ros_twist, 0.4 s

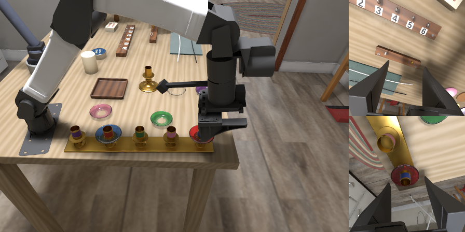R 480 -420 68, 17 -4 -98, 28 96 1, 75. L 397 296 113, -2 1 -100, -1 100 1, 75. Camera 325 -802 471, 15 72 -68, 99 -17 4

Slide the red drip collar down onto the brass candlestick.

right_twist: {linear: {x: 0.001, y: -0.001, z: -0.050}, angular: {x: 0.00, y: -0.01, z: 0.00}}
right_gripper: {position: 0.075}
left_twist: {linear: {x: 0.000, y: 0.000, z: 0.000}, angular: {x: 0.00, y: 0.00, z: 0.00}}
left_gripper: {position: 0.075}
